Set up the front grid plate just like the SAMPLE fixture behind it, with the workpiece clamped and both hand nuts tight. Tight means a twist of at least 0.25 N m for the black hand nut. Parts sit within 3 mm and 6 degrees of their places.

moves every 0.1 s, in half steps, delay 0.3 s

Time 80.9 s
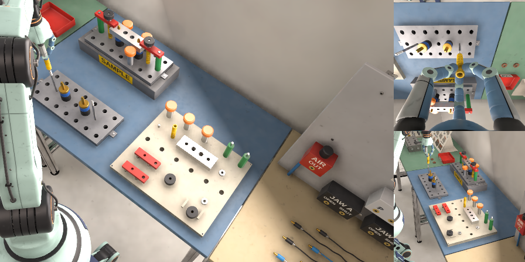C559 R407735450501600501459499591011t500488646i512508646m487507647e425646367

R500504500
R500512500
R500520500
R500520500502500499500
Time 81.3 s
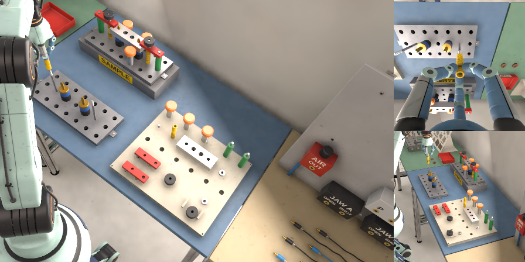C559 R407735450501600502458499591011t500488646i513507646m487507647e425646367

R500518500
R497524502
R497534507
R497546507
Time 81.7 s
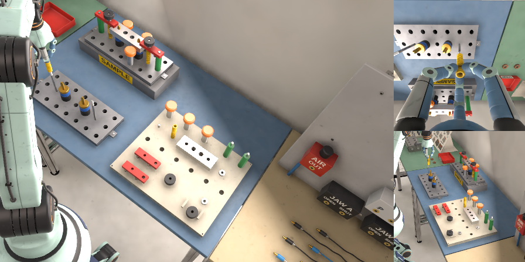C559 R407739450501600502458498591011t500488646i513507646m487507647e425647368

R498554504t499510495i488493493m517491490
R498558501
R500556503
R500556503t499511495i488495494
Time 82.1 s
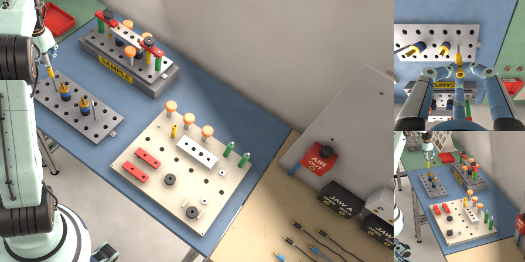C559 R407747451501600502458499591011t500488646i513507646m487507647e424649370

R500554503
R500548500
R500540497
R503532498
